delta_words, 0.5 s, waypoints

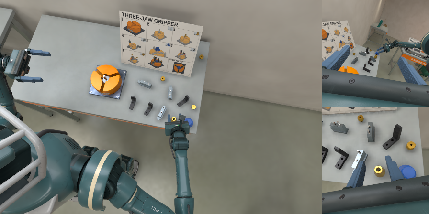R 64 986 214, -5 69 72, 100 0 7, 46. L -475 717 362, 100 7 -5, -5 -11 -99, 110. Base. Camera 1079, -1 97 26, 100 1 0

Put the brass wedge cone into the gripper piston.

R left 1 down 46 near 1 tipaway 0 L right 0 B500500500
